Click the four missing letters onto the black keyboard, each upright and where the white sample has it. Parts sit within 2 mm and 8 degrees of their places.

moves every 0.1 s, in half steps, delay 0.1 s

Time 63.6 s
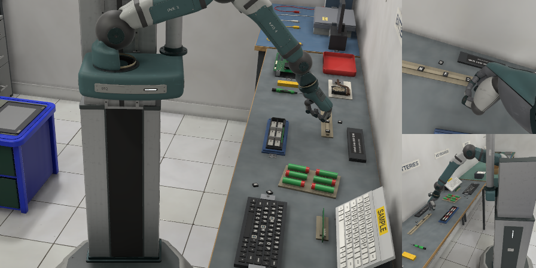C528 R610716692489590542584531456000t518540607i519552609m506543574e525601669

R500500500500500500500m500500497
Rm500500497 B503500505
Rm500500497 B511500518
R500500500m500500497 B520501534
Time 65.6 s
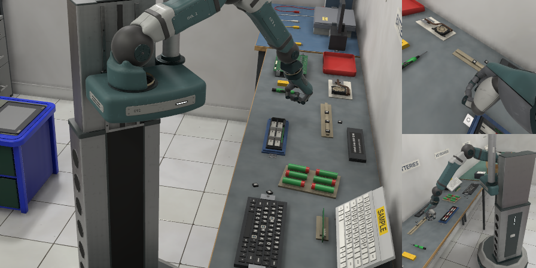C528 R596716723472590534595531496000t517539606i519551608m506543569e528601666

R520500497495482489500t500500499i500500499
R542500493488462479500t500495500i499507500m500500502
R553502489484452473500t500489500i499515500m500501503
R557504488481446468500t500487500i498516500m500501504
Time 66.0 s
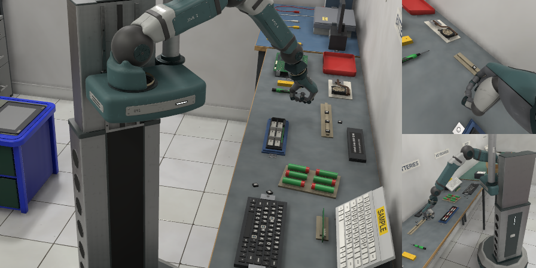C528 R603717721478595520597519517001t517535606i518558608m506544570e531605665

R559504488478444467500t500490501m500500502
R559504488478446467500t500495500m500500502
R557506488476448465500m500500502
R555508489473448464500t499500500
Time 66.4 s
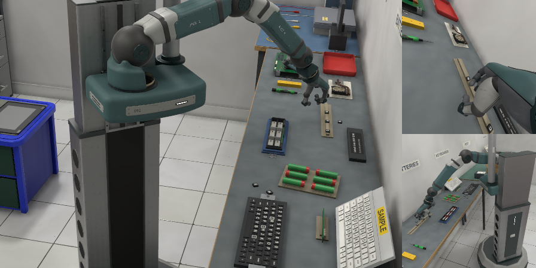C528 R617718718499600498584502553016t517525606i517569608m506544573e534612664

R555510489473450464500t500501500
R554512487471450462500i500499500
R553514487469450463500
R551518490469456465500
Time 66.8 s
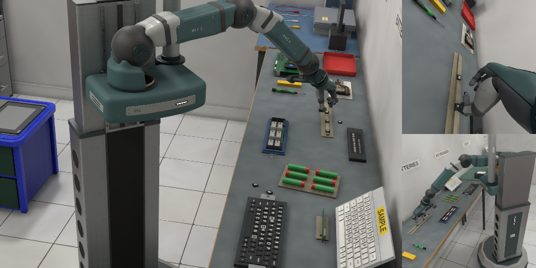C528 R630720715530593481558498581015t517526606i517568608m506544574e537621663

R549528488481474476500
R542534488
R525524493499500498500
hold
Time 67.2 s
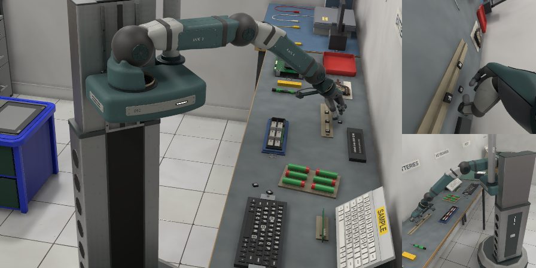C528 R639726713542588477549500587015t517526606i517568608m506544574e539634662

hold
R498500499500500500500
hold
hold
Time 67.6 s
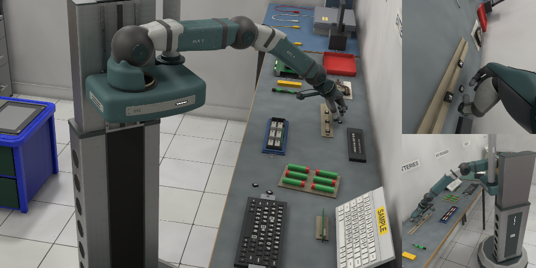C528 R639726713542588477549500587015t517526606i517568608m506544574e539634662

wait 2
R504510505
R507522509
R506524507501500498500
R503518503
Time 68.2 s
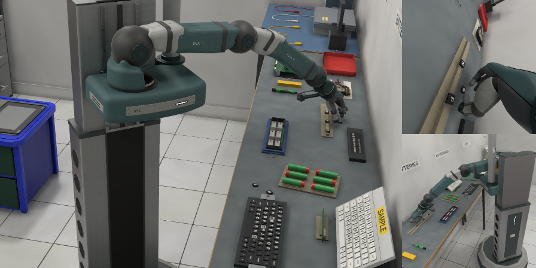C528 R640730714542588477549500587015t517526606i517568608m506544574e538640662

hold
hold
hold
R500500500t500504500i500495500
hold
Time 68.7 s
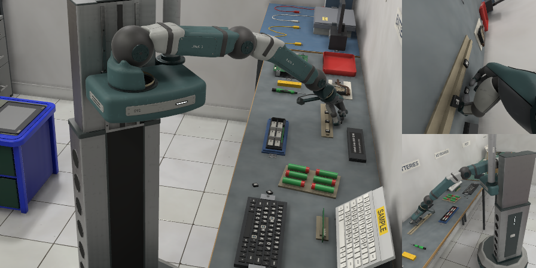C528 R640731714543588477549499587015t517526606i517568608m506544574e538642662

Rt500504500i500495500
Ri500495500
Rt500502500i500495500
Rt500498500i501495500
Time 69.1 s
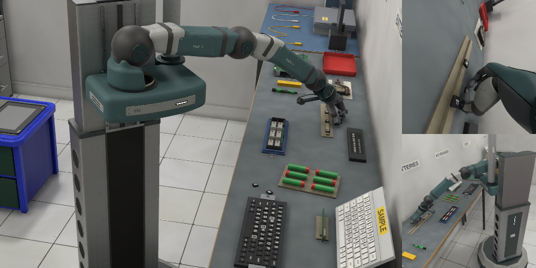C528 R640731714543588477549499587007t517531606i518562608m506544574e538642662

Rt500496500i501495500
Ri501495500
Rt500498500i500495500
Ri500495500
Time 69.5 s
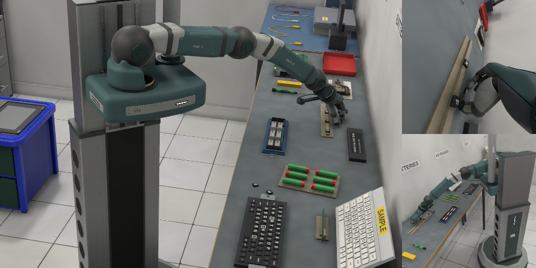C528 R640731714543588477549499587007t517527606i519555608m506544574e538642662

Ri499500500
Rt500503499i500499499m500500499
Rt500504498i500498498m500500497
Rt500504499
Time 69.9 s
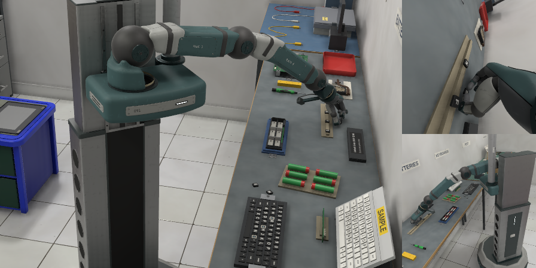C528 R640731714543588477549499587006t517528606i519555608m506544573e538642662

Rm500500497
Rt500502499m500500497
Ri501496498m500500497
hold
Rm500500497
R500496500
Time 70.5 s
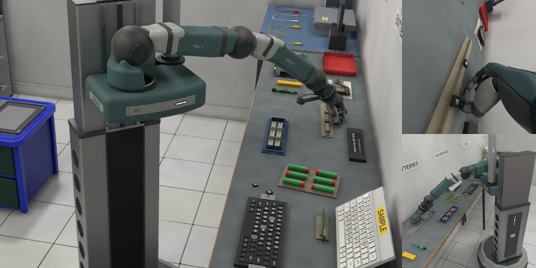C528 R640731714543588477549499587005t517530607i519556608m506544568e538642662

R499484498
R494466485t500501499m500500498
R484450465499502498500t500500499i500497498m500500499
R473446439499502496500m500500501
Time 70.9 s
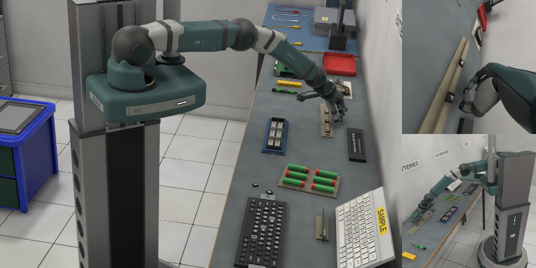C528 R639724710543587477549499587006t517529607i519556608m506544565e539629661

R462452415496502493500i500497499
R454466401493502491500
R449478394493502490500t500502499i501496499
R450488389493502490500t500503499
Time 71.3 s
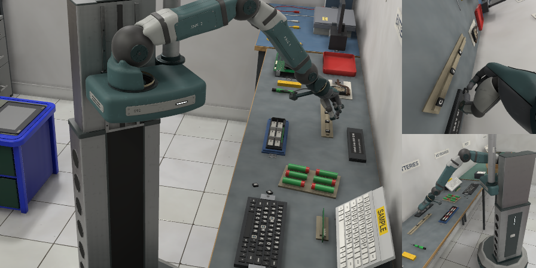C528 R629716691549583473550498587004t517529606i519553607m506544567e537606654

R453498391491504490500t500503499i500497499m500500499
R452506389491504490500t500503499i500498499m500500498
R452512389490506488500t500504501i500499501m500499508
R453518391490506488500
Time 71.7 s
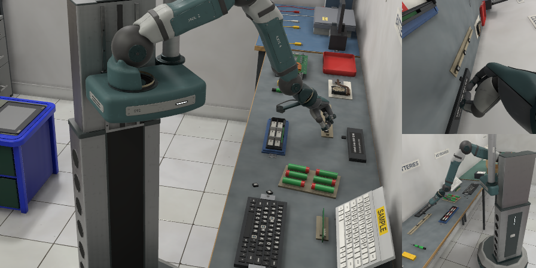C528 R618716667555577467553499585000t517533605i519551607m506543567e536596645

R461522405492506492500t500504501m500500507
R481516445t500504500
R495506481499502498500t500504500
Rt500505500
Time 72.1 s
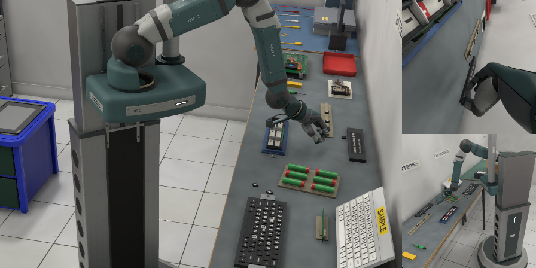C528 R613719655557573463555499584000t518538606i519551608m507543574e538596641

hold
R501498502502502499500t500496500i499508500
R510490512511506503500t500488500i498517500
R519484524522514506500t500487501
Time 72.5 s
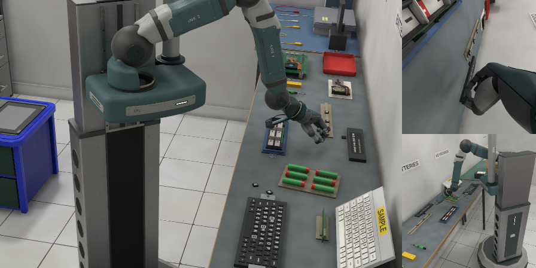C528 R613719656556575464557497582001t517535607i518559608m507543574e538596641

R534484540536522509500t500490501
R546490554544528510500t500496500
R553494562549530511500
R553498564551530511500
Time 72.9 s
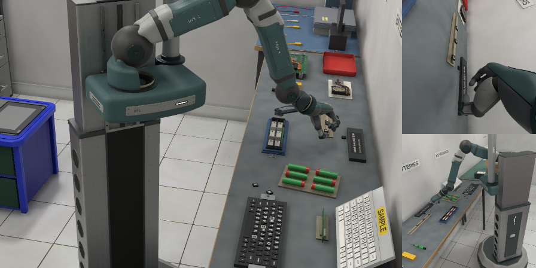C528 R622717667544587480573478565015t517526607i517568608m507543574e538599643

R551500563551530513500
R548502559549530513500
R542504553543526511500
R533504543533520507500
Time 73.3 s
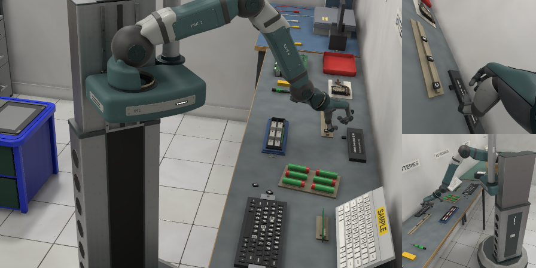C528 R634718681533594507588467535015t517526607i517568608m507543574e541607647

R519502524519512503500
R504500507506504500500
hold
hold
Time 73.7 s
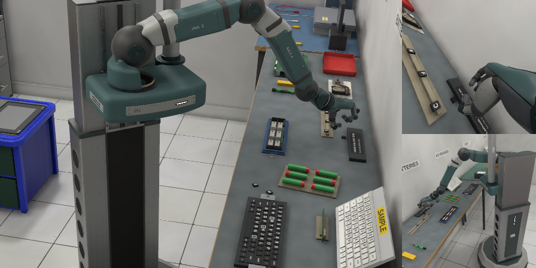C528 R635718684532594511589466530015t517526607i517568608m507543574e541610648

R500500500
hold
Rt504501501i499503502m500500501
Rt524513502i499520508m499499515
Rt542532496i501548505m497529545
Rt544549482i504563491m497581544
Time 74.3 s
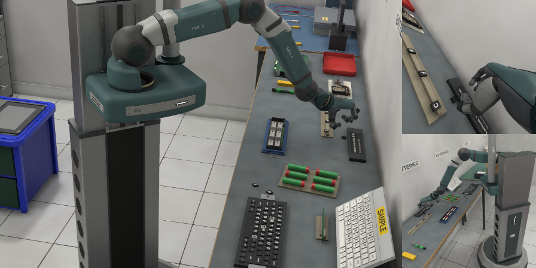C528 R635718684533594511589466530015t541538610i516591617m505545595e541610648

Rt523557470i507548484m499601513
Rt495551469i509526483m501576486
Rt488531479i507510491m501533482
Rt490512492i503501500m500508494
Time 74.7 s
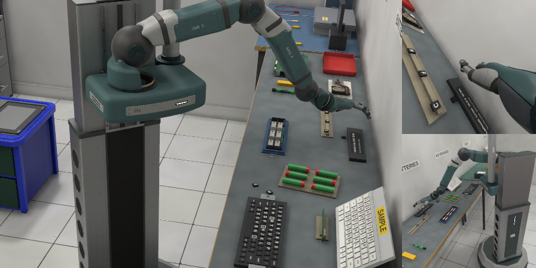C528 R635718684533594511589466530028t562601575i525641599m504646609e541610648

Rt498494505i494478518m499481511
Rt495479513i491445530m499433515
Rt484465513i492420522m501404483
Rt471456503i498428507m503423457
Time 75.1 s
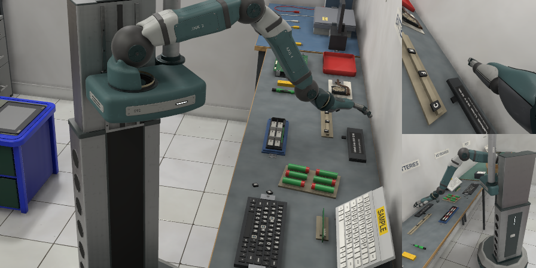C528 R635718684533594511589466530000t555590585i518606624m503600625e541610648

Rt472463495i501459497m502465457
Rt479475494i501485497
Rt491489496i500496499m500498493
Rt496497497i500496499m500500495
